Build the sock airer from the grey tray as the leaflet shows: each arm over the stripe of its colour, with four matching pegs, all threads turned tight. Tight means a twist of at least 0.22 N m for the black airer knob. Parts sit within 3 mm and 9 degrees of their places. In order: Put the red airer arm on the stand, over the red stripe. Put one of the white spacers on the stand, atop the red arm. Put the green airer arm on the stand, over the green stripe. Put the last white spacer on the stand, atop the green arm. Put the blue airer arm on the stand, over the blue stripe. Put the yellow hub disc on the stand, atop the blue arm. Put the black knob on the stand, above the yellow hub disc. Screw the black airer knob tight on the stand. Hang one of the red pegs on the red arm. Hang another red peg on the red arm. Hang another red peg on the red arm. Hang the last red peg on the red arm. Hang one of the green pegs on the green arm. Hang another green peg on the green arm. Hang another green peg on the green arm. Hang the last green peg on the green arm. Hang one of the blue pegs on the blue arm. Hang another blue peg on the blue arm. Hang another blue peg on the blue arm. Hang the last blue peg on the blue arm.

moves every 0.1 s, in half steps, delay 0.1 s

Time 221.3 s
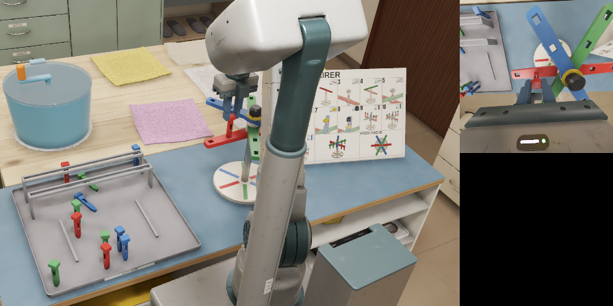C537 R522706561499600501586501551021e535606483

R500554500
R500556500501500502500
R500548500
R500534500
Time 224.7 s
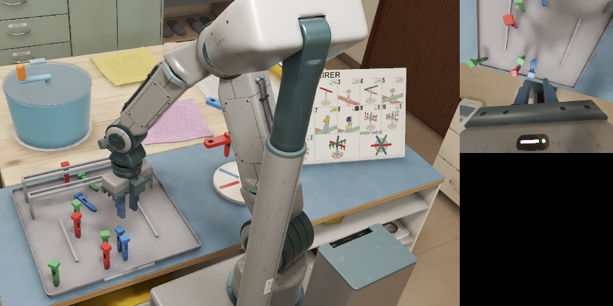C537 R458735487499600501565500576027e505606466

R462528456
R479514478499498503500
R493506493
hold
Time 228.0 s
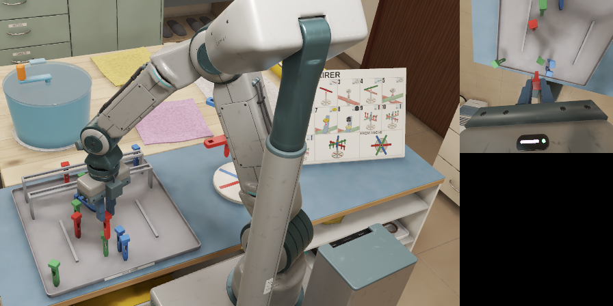C537 R451721484499600501567499575017e513601459

R527388545501512497500
R541396559501520497500
R555408576499528498500
R563422585499534498500
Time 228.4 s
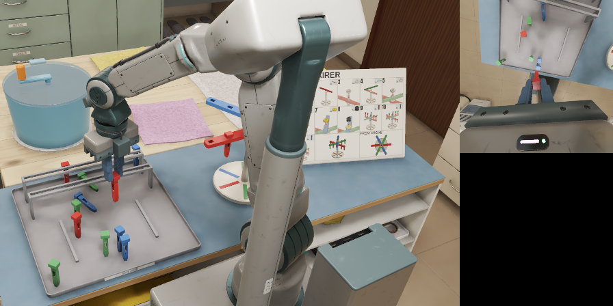C537 R457699494501600502574498568017e525597453

R570434593500540500500
R574442595500542500500
R576450598500544500500
R578458602502546499500
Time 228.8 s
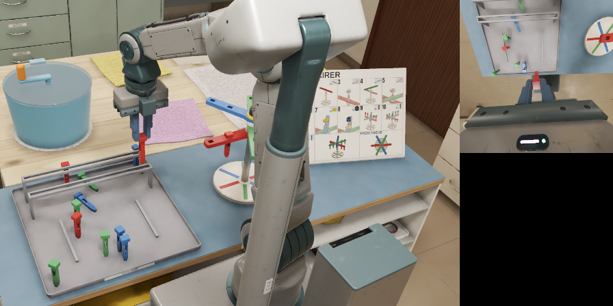C537 R470686510501600501588499548017e529596452

R581466602502548499500
R583470601502548499500
R584472603500548500500
R584476603501548502500
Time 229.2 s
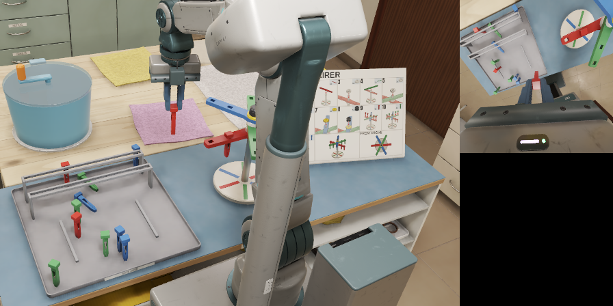C537 R489678534501600501599499512017e530598460

R584480603503548501500
R587484601502550499500
R589488600500550500500
R592494597501550502500
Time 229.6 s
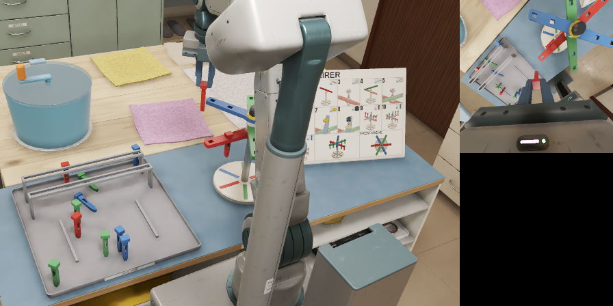C537 R507674555501600501597499476017e529601472

R596502595503552501500
R599510589502552499500
R603524581500552500500
R606538571501552502500
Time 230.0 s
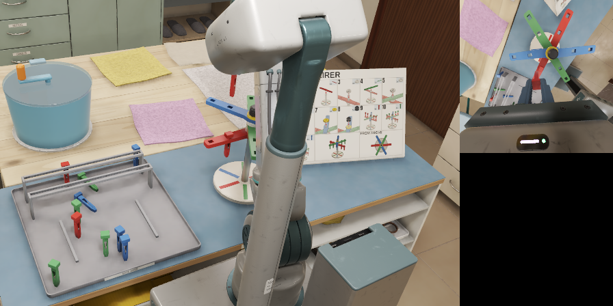C537 R527675574501600501582499443017e530608487

R604554554503548501500
R597566535502542499500
R581576511502534499500
R567578497500524500500
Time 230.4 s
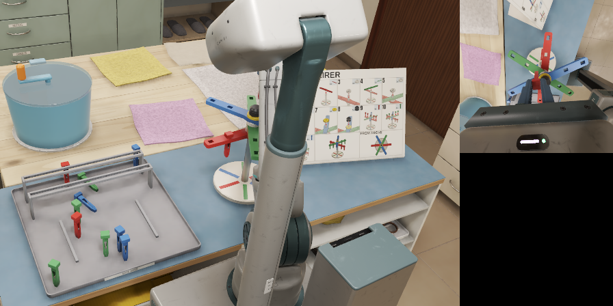C537 R548686583501600501559500419017e535614497

R546566487501516502500
R529548486502510499500
R513526491502504499500
hold
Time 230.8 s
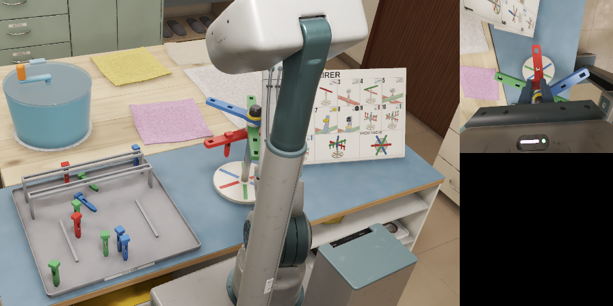C537 R557698581501600501550501414017e537615498

hold
R500500500
hold
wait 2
R499508498
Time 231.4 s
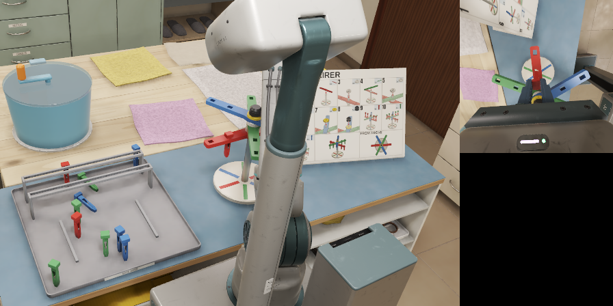C537 R557699581501600502550501414017e537615498

R497516499500498500500
R497518499
R499516498
R500518500
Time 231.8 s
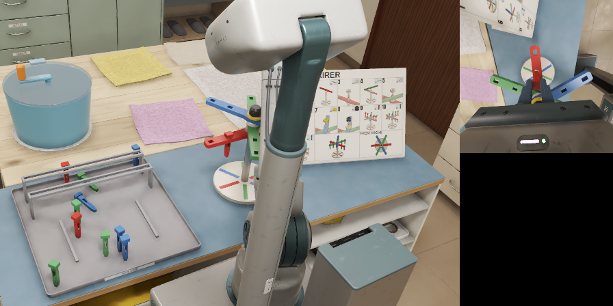C537 R557703581501600501551501414017e537615498

R500520500
R500532500
R500544500
R500556500
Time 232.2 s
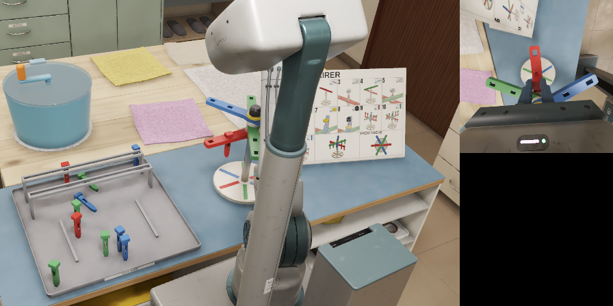C537 R557709581501600501551501414017e536617500

R498556501
R500546500
R500532500
R500516500
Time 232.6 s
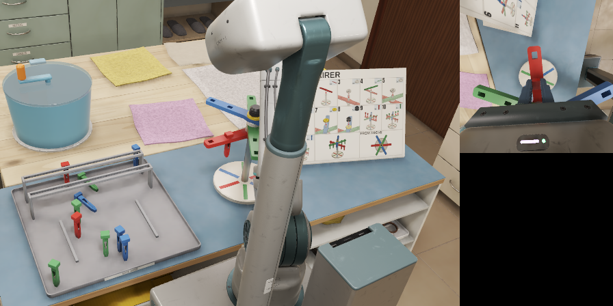C537 R557719581501600502551501414017e536620504

hold
hold
R500502500500500500511
hold
hold
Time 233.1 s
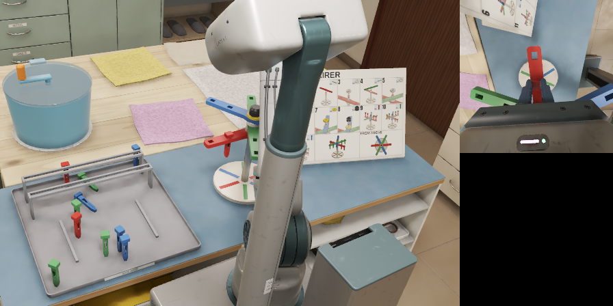C537 R557719581501600502551501414028e536620504

hold
hold
hold
R496484498500502500500
R492466495500502500503
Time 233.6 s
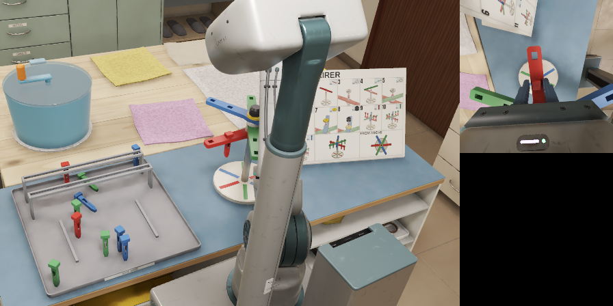C537 R557719581501600501551501414028e536619503

R483440489500504500500
R474422486500508500500
R465408482501510502500
R458402480499508503500
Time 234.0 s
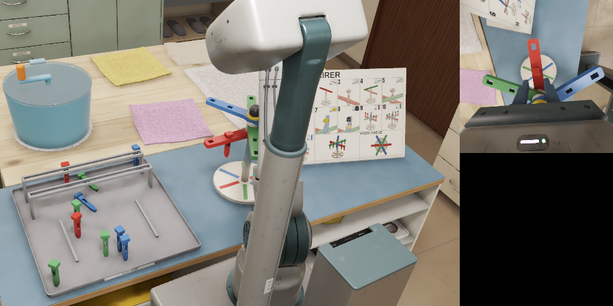C537 R551704578501600502546502411031e534614496

R455414475498502501500
R444434470498494501500
R427458457498478501500
R410474447499462503500
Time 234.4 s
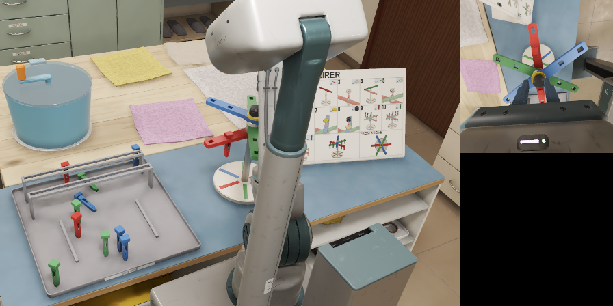C537 R540689572499600502551502414031e532607486

R395496438501448502500
R386514431500438500500
R382532429500432500500
R385540430500430500500
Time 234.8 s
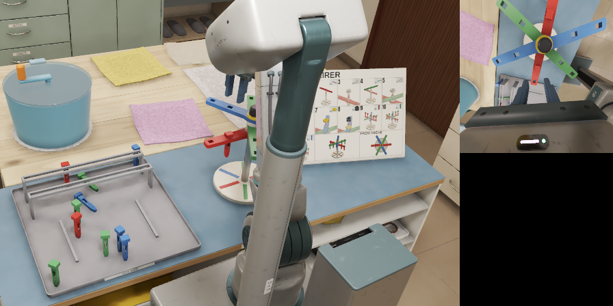C537 R517691558498600501581502442031e529603475

R390546431500430500500
R390552431500428500500
R391556432500428500500
R391558432500428500500
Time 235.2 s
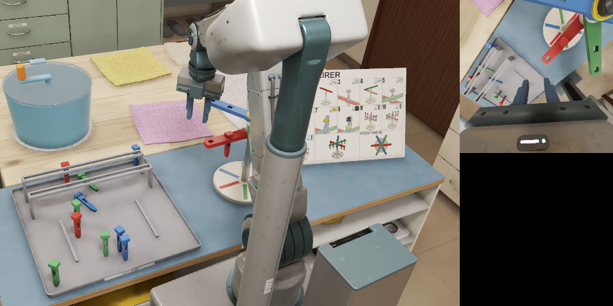C537 R494702544499600501599502490031e525602471

R394558433500430500500
R394560433502432499500
R392560434502436499500
R392560434500438500500
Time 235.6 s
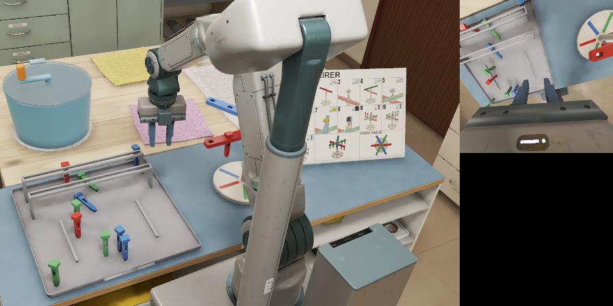C537 R472714530499600501593500538031e516604473

R393560436501442502500
R393560436501446502500
R394562433500450500500
R395562435500456500500
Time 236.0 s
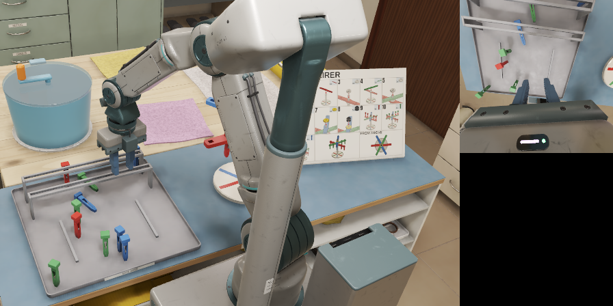C537 R449727517499600501571500571031e504611476

R402558442501466502500
R413552447501476502500
R433540460500486500500
R453530471500492500500
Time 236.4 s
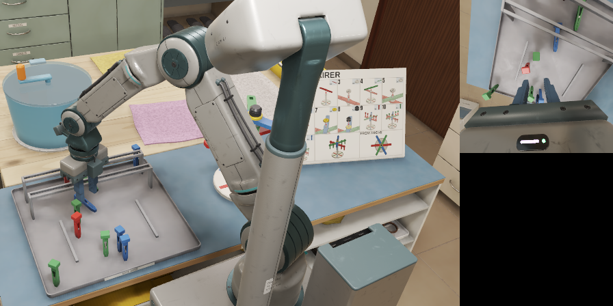C537 R431738506500600501556500583031e491619477

R476516485
R491506494
hold
R500500500
